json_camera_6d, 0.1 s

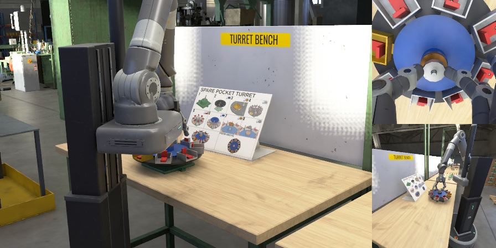R -79 49 1812, 3 97 23, 60 -20 78, 31, tips 0 -28 175, 30 95 176, 0 26 177, -30 95 176. Base. Camera 1450, -3 -97 -23
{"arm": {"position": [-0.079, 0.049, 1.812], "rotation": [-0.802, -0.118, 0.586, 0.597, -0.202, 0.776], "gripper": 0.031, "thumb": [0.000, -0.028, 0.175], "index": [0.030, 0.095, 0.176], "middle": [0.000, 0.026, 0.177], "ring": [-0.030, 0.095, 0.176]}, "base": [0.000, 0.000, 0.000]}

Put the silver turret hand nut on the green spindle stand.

{"arm": {"position": [-0.078, 0.050, 1.812], "rotation": [-0.451, -0.196, 0.871, 0.892, -0.129, 0.433], "gripper": 0.016, "thumb": [0.000, -0.015, 0.171], "index": [0.030, 0.095, 0.176], "middle": [0.000, 0.006, 0.170], "ring": [-0.030, 0.095, 0.176]}, "base": [0.000, 0.000, 0.000]}
